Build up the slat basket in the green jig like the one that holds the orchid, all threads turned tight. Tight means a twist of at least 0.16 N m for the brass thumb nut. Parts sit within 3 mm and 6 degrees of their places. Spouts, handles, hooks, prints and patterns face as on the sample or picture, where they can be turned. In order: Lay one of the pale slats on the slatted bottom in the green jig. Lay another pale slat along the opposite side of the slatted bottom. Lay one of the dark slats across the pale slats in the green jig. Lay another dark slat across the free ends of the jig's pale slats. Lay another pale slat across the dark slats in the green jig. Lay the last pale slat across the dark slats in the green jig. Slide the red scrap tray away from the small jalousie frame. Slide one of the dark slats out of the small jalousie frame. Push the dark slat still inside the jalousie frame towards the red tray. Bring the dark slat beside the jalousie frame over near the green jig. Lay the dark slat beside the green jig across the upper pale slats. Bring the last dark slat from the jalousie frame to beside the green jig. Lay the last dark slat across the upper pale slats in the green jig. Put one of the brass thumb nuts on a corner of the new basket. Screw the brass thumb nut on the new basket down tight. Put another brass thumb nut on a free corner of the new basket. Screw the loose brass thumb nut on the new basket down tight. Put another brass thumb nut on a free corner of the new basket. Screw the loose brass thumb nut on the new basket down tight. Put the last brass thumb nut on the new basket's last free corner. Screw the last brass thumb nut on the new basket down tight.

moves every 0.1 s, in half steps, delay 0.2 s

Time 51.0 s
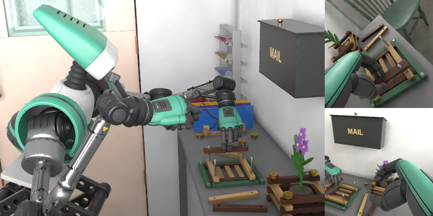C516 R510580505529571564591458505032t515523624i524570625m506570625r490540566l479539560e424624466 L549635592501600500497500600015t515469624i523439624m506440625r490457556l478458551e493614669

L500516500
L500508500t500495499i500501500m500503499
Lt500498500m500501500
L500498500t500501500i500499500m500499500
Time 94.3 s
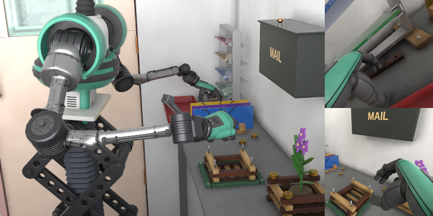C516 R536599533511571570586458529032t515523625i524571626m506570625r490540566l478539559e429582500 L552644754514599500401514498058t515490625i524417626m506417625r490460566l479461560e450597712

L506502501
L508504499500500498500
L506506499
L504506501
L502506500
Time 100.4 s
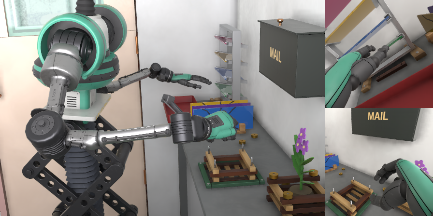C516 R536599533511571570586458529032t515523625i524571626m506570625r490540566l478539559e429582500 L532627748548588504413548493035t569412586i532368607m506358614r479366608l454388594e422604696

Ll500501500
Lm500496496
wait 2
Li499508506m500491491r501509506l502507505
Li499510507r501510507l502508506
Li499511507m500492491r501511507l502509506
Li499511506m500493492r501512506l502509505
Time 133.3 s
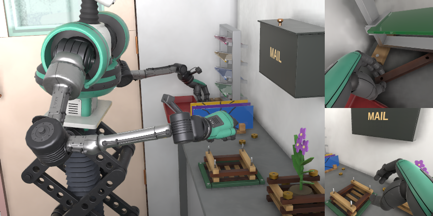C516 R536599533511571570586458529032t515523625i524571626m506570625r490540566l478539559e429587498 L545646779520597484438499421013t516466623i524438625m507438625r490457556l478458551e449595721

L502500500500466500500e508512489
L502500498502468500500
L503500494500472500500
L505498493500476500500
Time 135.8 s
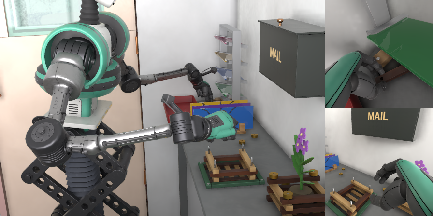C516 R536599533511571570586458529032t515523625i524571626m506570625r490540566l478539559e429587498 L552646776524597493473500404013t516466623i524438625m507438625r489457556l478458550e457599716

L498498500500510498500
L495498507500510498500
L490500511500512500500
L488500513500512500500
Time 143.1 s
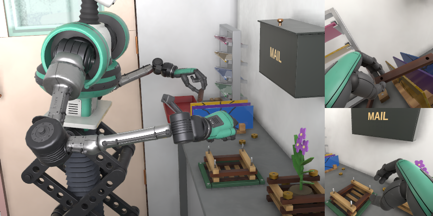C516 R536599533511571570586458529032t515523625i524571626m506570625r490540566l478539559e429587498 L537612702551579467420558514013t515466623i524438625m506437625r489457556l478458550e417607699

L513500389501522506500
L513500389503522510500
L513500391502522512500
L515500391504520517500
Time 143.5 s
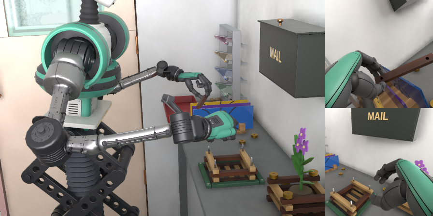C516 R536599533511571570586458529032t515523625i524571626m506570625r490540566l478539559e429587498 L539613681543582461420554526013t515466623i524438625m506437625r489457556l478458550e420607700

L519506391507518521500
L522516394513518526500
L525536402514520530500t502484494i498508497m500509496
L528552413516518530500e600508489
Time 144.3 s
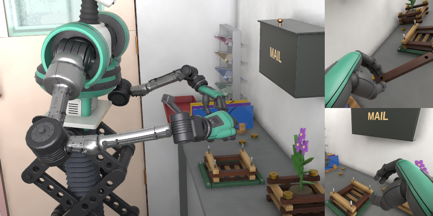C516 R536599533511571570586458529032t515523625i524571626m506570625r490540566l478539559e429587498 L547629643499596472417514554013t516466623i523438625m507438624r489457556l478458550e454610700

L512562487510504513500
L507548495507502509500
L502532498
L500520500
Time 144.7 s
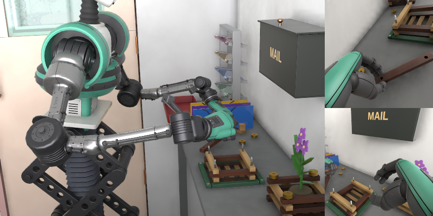C516 R536599533511571570586458529032t515523625i524571626m506570625r490540566l478539559e429587498 L550643640486597481419500558013t516466623i523438625m507438624r489457556l478458550e461610696

L500510500
hold
hold
hold
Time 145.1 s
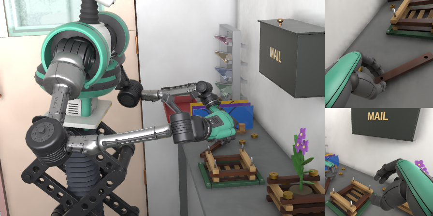C516 R536599533511571570586458529032t515523625i524571626m506570625r490540566l478539559e429587498 L550646640486597481419500558013t516466623i523438625m507438624r489457556l478458550e461610696

hold
L500502502498498500500
L500506502
L498506500
L498504500t501488496i499506499m500506498
Lt500496499i500502500m500502500
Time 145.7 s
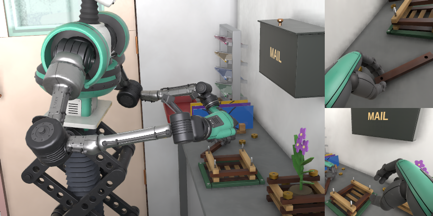C516 R536599533511571570586458529032t515523625i524571626m506570625r490540566l478539559e429587498 L550647640486597480418500558013t516466623i523438625m507438624r489457556l478458550e460611696

Lt500501500i500499500m500499500
Lt500501500m500499500
Lt500501500i500498500m500498500
Lt500502500i500497500m500498500
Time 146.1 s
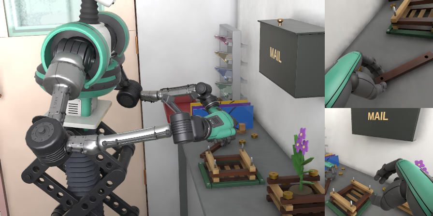C516 R536599533511571570586458529032t515523625i524571626m506570625r490540566l478539559e429587498 L550647640486597480418500558017t516468624i523436625m507436625r489457556l478458550e460611696

Lt500506500i500495500m500494500r500501501l500501501
Lt499507500m500493500r500501502l501503503
Lm499496500r500502506l500501504
Li501499500r500501504l501501503
L500498500t500502500r500502507l501500506
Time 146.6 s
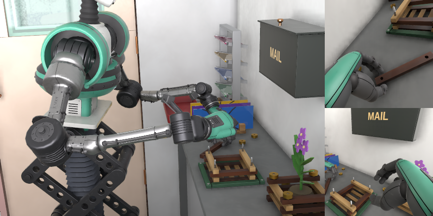C516 R536599533511571570586458529032t515523625i524571626m506570625r490540566l478539559e429587498 L550647640486597480418500558029t515475624i523431625m506430625r490458559l478460554e460611696

Lt500501501
L500498500t500501501r500501505
L498496498502500498500i500499500
L495494493504500497500l500500501
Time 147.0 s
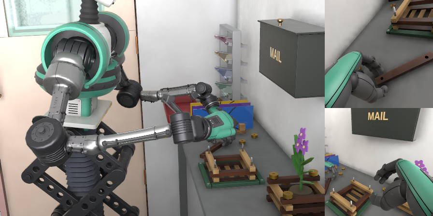C516 R536599533511571570586458529032t515523625i524571626m506570625r490540566l478539559e429587498 L550647640486597480418500558030t515476624i524431625m506430625r490460565l478461559e460611696

L488490482509500493500
L482488471513500492500
L475486460515500490500
L472484456518500488500
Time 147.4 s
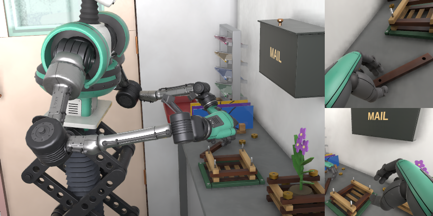C516 R536599533511571570586458529032t515523625i524571626m506570625r490540566l478539559e429587498 L548645637490599486418500558031t515476625i524430625m506430625r490460566l478461560e459611695

L473486458518500488500
L478488465515500490500
L489494480509500493500
hold
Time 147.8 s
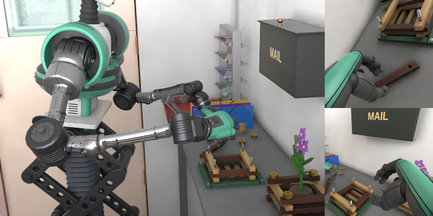C516 R536599533511571570586458529032t515523625i524571626m506570625r490540566l478539559e429587498 L543643629498600498418500558031t515476625i524430625m506430625r490460566l478461560e457613692

hold
hold
L494510497
L491522495502500498500t500497500i500502501m500502501
L493526495t500496499i500501500m500501500
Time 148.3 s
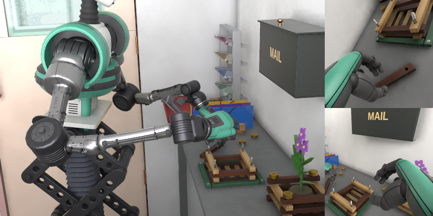C516 R536599533511571570586458529032t515523625i524571626m506570625r490540566l478539559e429587498 L542642628500600500418500558031t515476625i524430625m506430625r490460566l478461560e457613692

L498522498t501492498i499503499m500503499r500500498l501500498
L500514500t500499500i500502500m500501500r501500500l501500500
Lt500496500i500503500m500502500r500500499l501500499
Lt500494499i500505500m500503500r500499498l500500498
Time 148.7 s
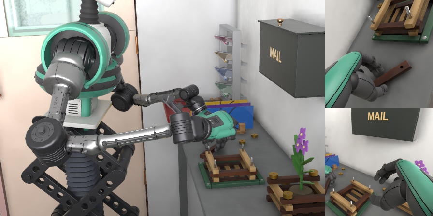C516 R536599533511571570586458529032t515523625i524571626m506570625r490540566l478539559e429587498 L541648628500600501418500558023t515471623i523432625m506432625r490460565l479461559e455613691

Lt501491498i499506499m500505499r500500497l501500497
Lt501491498i499505499m500505499r500500497
Li499505499m500504499r500500497l501499498
Lm500504499r500500497l500500498
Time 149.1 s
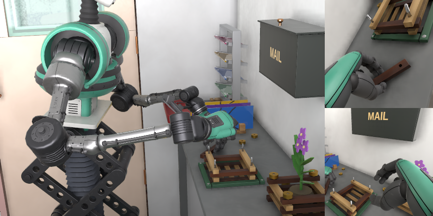C516 R536599533511571570586458529032t515523625i524571626m506570625r490540566l478539559e429587498 L541648628500600501418500558015t516466623i523436625m506436625r490460563l479461557e455613692

Lt500493498i500505499l500500498
L500500500i500505499m500504499r500500497l500500498
Lt500492498l500499498
Lr500499497l500499498
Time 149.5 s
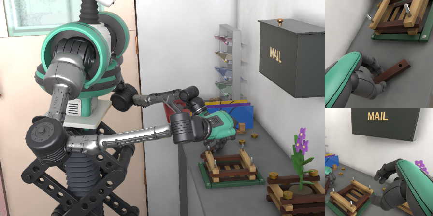C516 R536599533511571570586458529032t515523625i524571626m506570625r490540566l478539559e429587498 L541648628500600500418500558014t515466623i523437625m506437625r490460560l479461554e455613692

hold
L500496500
L500478500r499499499l500499499
L502454500t501493498
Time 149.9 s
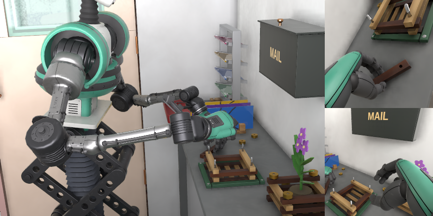C516 R536599533511571570586458529032t515523625i524571626m506570625r490540566l478539559e429587498 L541648628500600501418500558014t515466624i524437625m506437625r490459557l479459552e455613692

L502424500500502500500
L501404494500508502500t501494498r500498499
L503400474500520502500m500503499
L508410453500532500500
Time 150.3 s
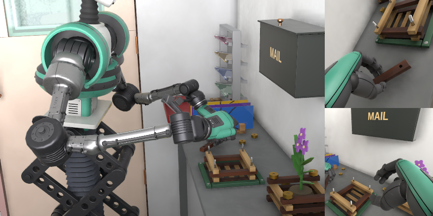C516 R536599533511571570586458529032t515523625i524571626m506570625r490540566l478539559e429587498 L541636628501600500419500558014t515466624i524437625m506437625r490458557l478459551e460612692

L512438425500536500500
L515466403500538500500i500503499
L517486391500538500500
L517496387498536500500e570468447
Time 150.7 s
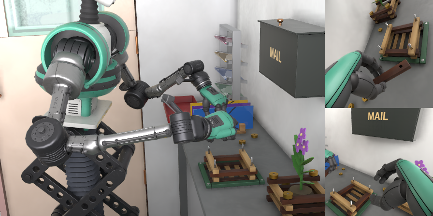C516 R536599533511571570586458529032t515523625i524571626m506570625r490540566l478539559e429587498 L544620613500600501437499578014t515467623i524438625m506437625r490457556l478458551e475609684

L517500387498536500500e578452462
L517500389498538500500e583438467
L519500391498536500500e577432456
L519502391498534500500e558442431
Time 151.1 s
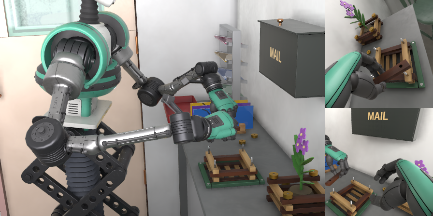C516 R536599533511571570586458529032t515523625i524571626m506570625r490540566l478539559e429587498 L547619589500600501461499592014t515466623i524437625m506437625r490457556l478458551e492599674

L518508395498534500500
L513516405498534500500e526454415
L509524435498526498500e519460446
L506530469498516498500e511474475
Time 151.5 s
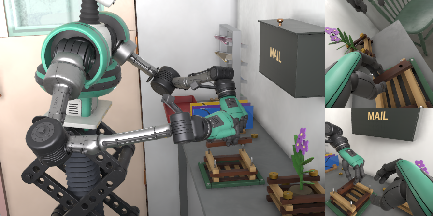C516 R536599533511571570586458529032t515523625i524571626m506570625r490540566l478539559e429587498 L551621567499600501485499599014t515466623i524437625m506437625r490457556l478458551e502587657

L503522490e503490494
L502508498496502499500
hold
hold
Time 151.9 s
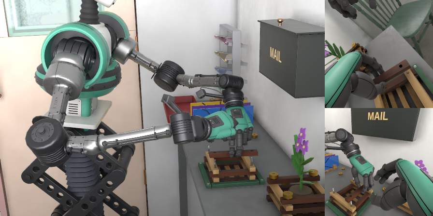C516 R536599533511571570586458529032t515523625i524571626m506570625r490540566l478539559e429587498 L552624563500600501493499600014t515466623i524437625m506437625r490457556l478458551e503583654

hold
L500502502498496500500
L497504504496496499500e502502514
L497506504496496499500e506498517
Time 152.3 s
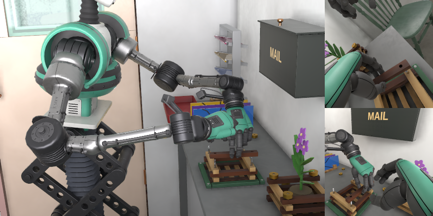C516 R536599533511571570586458529032t515523625i524571626m506570625r490540566l478539559e429587498 L552625563500600500493500600014t515466623i524437625m506437625r490457556l478458551e503584654

L502506502e505496511
L500510500e502500502
L500510500
L500512500
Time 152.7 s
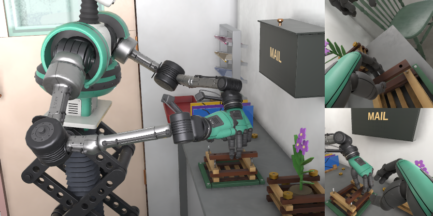C516 R536599533511571570586458529032t515523625i524571626m506570625r490540566l478539559e429587498 L552627563501600498490502599014t515466623i524437625m506437625r490457556l478458551e504584657

L500510502
L498506500
hold
L500500500
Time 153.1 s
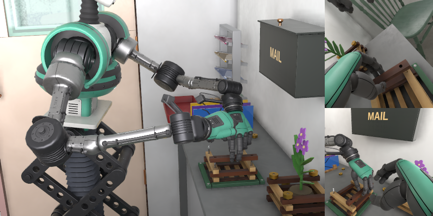C516 R536599533511571570586458529032t515523625i524571626m506570625r490540566l478539559e429587498 L552629563501600498490502599014t515466623i524437625m506437625r490457556l478458551e503584656

hold
hold
L500508500
L500518500
L498520500
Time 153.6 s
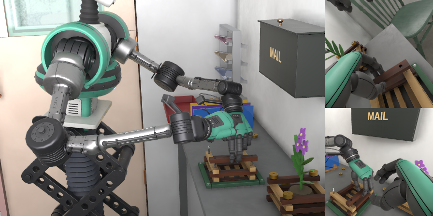C516 R536599533511571570586458529032t515523625i524571626m506570625r490540566l478539559e429587498 L552630563501600498490502599014t515466623i524437625m506437625r490457556l478458551e503584656

L500516500t502494499e502498502
L500512500e507492505
L500506500t501495499m500502499e507492505
Lt500498500i500501500m500501500
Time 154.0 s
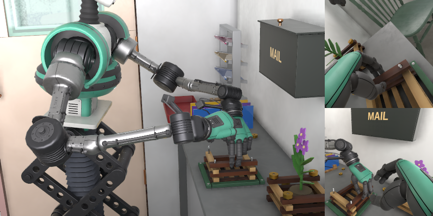C516 R536599533511571570586458529032t515523625i524571626m506570625r490540566l478539559e429587498 L552633563501600498490502599015t516467624i524437625m506437625r490457556l478458551e503584656

Lt499500500i500499500m500499500
L500496502t500501500i500498500
Lt500502500i500498500m500498500
Lt500503499i500497500m500497500
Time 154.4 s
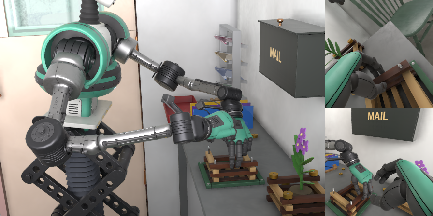C516 R536599533511571570586458529032t515523625i524571626m506570625r490540566l478539559e429587498 L552633563501600498490502599017t515468624i524436625m506436625r490457556l478458551e504584657

Lt500506500i500495500m500494500r500501501l500501501
Lt500506500i500495500m500495500r500500503l501502503
Lt500505500r500502506l501502505
L500496500t500503500r500501504
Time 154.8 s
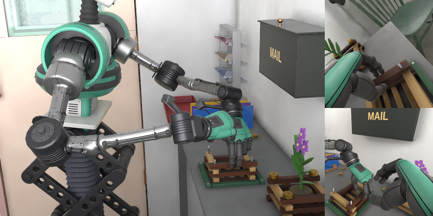C516 R536599533511571570586458529032t515523625i524571626m506570625r490540566l478539559e429587498 L552633563501600498490502599028t515474624i524431625m506430625r490457558l478460553e504584657

L500486500504500501500r500503504
L500470500506500501500r500502504l500500502
L499450508500496500500
L497438524494492499500l500500502
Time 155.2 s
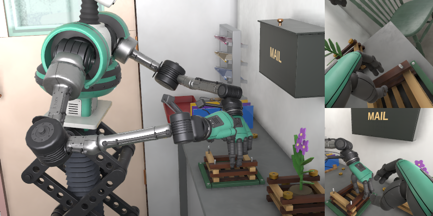C516 R536599533511571570586458529032t515523625i524571626m506570625r490540566l478539559e429587498 L552630564500600500490500600031t515476624i524430625m506430625r490460563l479461556e505582657

L495440550486486498500r500499501l500500502
L492448572478480497500r500499501
L490460593473472494500
L486468605471466492500r500500501
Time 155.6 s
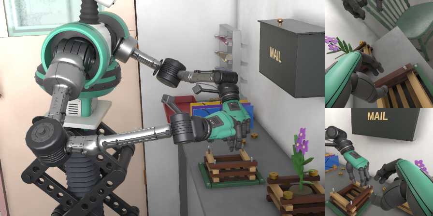C516 R536599533511571570586458529032t515523625i524571626m506570625r490540566l478539559e429587498 L551618572503600491480510598031t515476624i524430625m506430625r490460565l478461559e504585672

L483478613469464492500
L483488615469462490500
L482494617469460488500
L482496617472460486500
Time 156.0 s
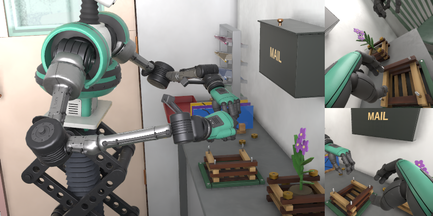C516 R536599533511571570586458529032t515523625i524571626m506570625r490540566l478539559e429587498 L548613595515595471458533585031t515476624i524430625m506430625r490460566l478461559e489592700

L483496615476460487500
L483498613483460490500
L485500613489460492500
L487500611493458495500
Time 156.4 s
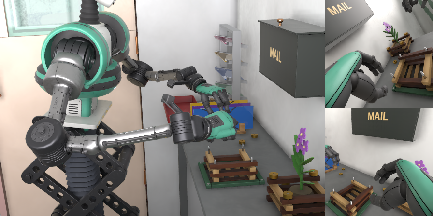C516 R536599533511571570586458529032t515523625i524571626m506570625r490540566l478539559e429587498 L545611618534586462440551562031t515476624i524430625m506430625r490460566l478461559e465593719

L487500611494458497500
L487500611496456497500
L487500611498456498500
L489500614498456500500
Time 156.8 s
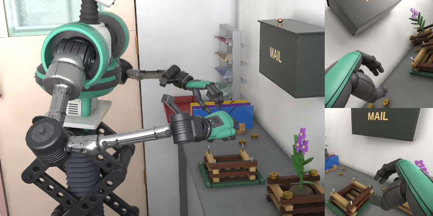C516 R536599533511571570586458529032t515523625i524571626m506570625r490540566l478539559e429587498 L543610642547583470427556539031t515476624i524430625m506430625r490460566l478461559e442592725

L489502614498456500500
L489504614498454500500
L491504616497454504500e428506464
L493504616499456510500e449502473
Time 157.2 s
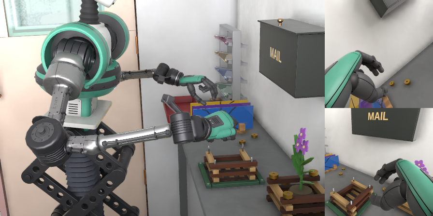C516 R536599533511571570586458529032t515523625i524571626m506570625r490540566l478539559e429587498 L540610668555582485418557510031t515476624i524430625m506430625r490460566l478461559e422593720

L493504614498456516500e470502482
L493506614495454520500e485504488
L495506614493454521500
L497506617491454523500
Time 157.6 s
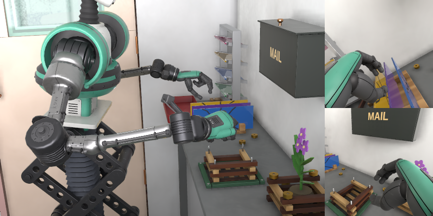C516 R536599533511571570586458529032t515523625i524571626m506570625r490540566l478539559e429587498 L539610689550587497414549485031t515476624i524430625m506430625r490460566l478461559e414593716

L499510617487454522500
L503516615485452522500e535510509
L507522614483450522500e547510512
L511526610481450520500e555510513
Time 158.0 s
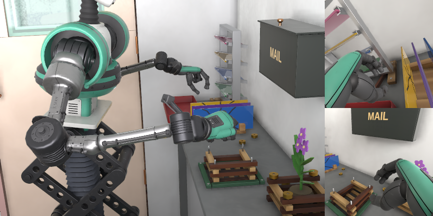C516 R536599533511571570586458529032t515523625i524571626m506570625r490540566l478539559e429587498 L538612713535593503418532453031t515476624i524430625m506430625r490460566l478461559e419594717

L517538601478452517500e559512508
L524550592478452515500e562512504
L530564577480456511500e565514499
L534572559485460510500e563516494
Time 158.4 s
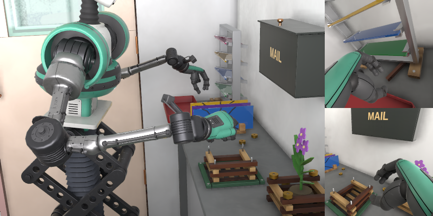C516 R536599533511571570586458529032t515523625i524571626m506570625r490540566l478539559e429587498 L542620734523597497437513424031t515476624i524430625m506430625r490460566l478461559e431597719

L535570537489468507500e560516490
L535562523491476505500
L529550510496484503500
L522536501
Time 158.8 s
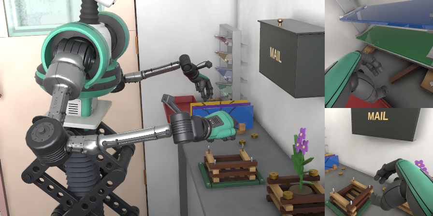C516 R536599533511571570586458529032t515523625i524571626m506570625r490540566l478539559e429587498 L549634744519598492457501410031t515476624i524430625m506430625r490460566l478461559e444600717

L510520497500496500500
L502508498
hold
hold
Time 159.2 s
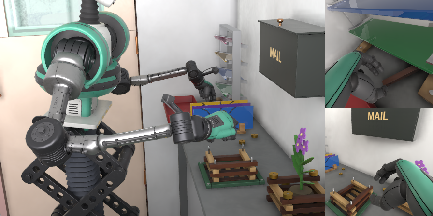C516 R536599533511571570586458529032t515523625i524571626m506570625r490540566l478539559e429587498 L552639744518598492461500408031t515476624i524430625m506430625r490460566l478461559e447601716

L506508499i499501500
L512520500500502498500t500494499i499503499m500503499r500500499
L512528498t500499500i500501500m500501500r499500500
L509528495t500495499i500503499m500503499r500500498l501500499
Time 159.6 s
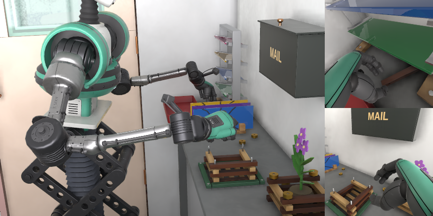C516 R536599533511571570586458529032t515523625i524571626m506570625r490540566l478539559e429587498 L553641744519598492460500408029t515475624i524431625m506430625r490460566l478461559e448601715

L506524497t500502501i500500501m500501501r500500501l501500501
L504516499t500501500m500500501r500500501
L500508500t500495500i500502500m500503500r500500499l500500499
L500502500t500501501i500501500m500501500r500499500l499500500
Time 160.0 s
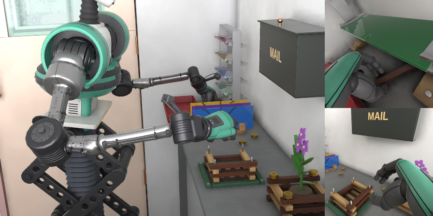C516 R536599533511571570586458529032t515523625i524571626m506570625r490540566l478539559e429587498 L555646743519598492460500408027t515474624i524432626m506432625r490460566l479461560e450603713

Lt500495499i500504499m500504499r500500499l500500499
Lt500501500i500501500m500502500r500500501l500500501
Lt500496500i500504500m500504500
L498500500t500498501i500503501m500504501
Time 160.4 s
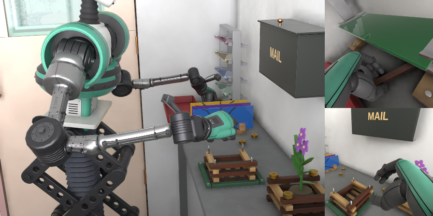C516 R536599533511571570586458529032t515523625i524571626m506570625r490540566l478539559e429587498 L555647743519598492460500408020t515470624i524435625m506435625r490460566l478461559e450603713

Li500504500m500504500
L500500500t500497500i500505500m500505500
Lt500495500i500506500m500505500
Lm500505500
